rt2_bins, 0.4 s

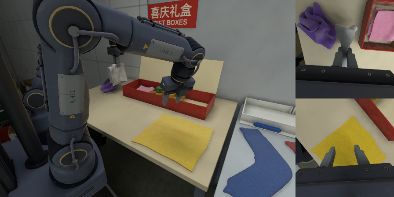R 429 -292 160, 17 38 -91, 91 -41 0, 48. L 553 274 197, -1 0 -100, 19 -98 0, 10. Base. Camera -6 -614 433, 62 65 -44, 72 -70 -3

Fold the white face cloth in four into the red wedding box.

0 128 128 128 128 128 128 144 165 135 122 128 128 128 241 128 128 128
